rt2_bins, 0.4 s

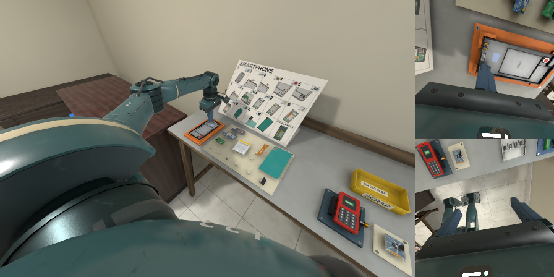R 330 -340 259, 0 0 -100, 0 -100 0, 110. L 562 463 27, 1 0 -100, -100 -1 -1, 0. Base. Camera 91 55 460, 54 49 -68, 67 -74 0

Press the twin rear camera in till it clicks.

0 128 128 128 128 128 128 0 128 128 120 128 128 128 255 128 128 128
